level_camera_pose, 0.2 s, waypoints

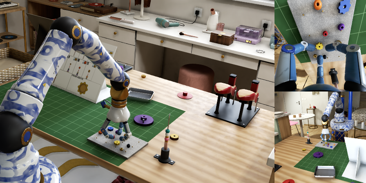R -27 778 1239, 1 100 1, 96 -1 27, 31, tips 0 -23 133, 20 12 132, -20 11 132. Camera 815, 3 42 91, 100 -7 0
R493694560501600501596499527031t500500500i500500500m500500500

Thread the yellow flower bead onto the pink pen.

R493695560501600501596499527030i499499500m501499500
